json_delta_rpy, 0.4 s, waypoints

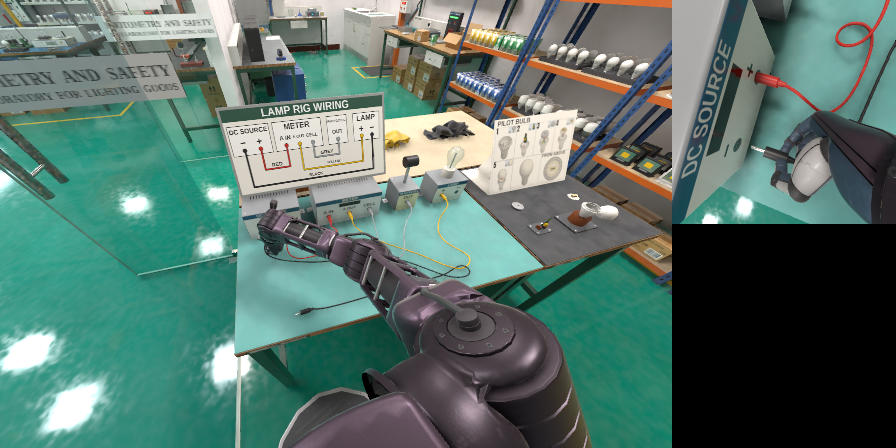R 638 -115 844, 70 47 -53, -25 -54 -81, 1, tips 14 29 90, 16 47 92, 5 38 53, -9 36 47, -18 35 43. Base. Camera 117 -47 1439, 56 -39 -74, -57 -82 0

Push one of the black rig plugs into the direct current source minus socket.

{"arm": {"position": {"x": 11.0, "y": 1.5, "z": -2.6}, "rotation": {"roll": 0.8, "pitch": 2.0, "yaw": 0.5}, "grip": 0.00, "thumb": {"thumb_x": 3.7, "thumb_y": 23.0, "thumb_z": -15.3}, "index": {"index_x": 4.8, "index_y": -21.8, "index_z": -17.4}, "middle": {"middle_x": 0.0, "middle_y": 0.0, "middle_z": -0.1}, "ring": {"ring_x": -0.3, "ring_y": -0.6, "ring_z": 0.6}, "little": {"little_x": 0.4, "little_y": 0.0, "little_z": 0.0}}}
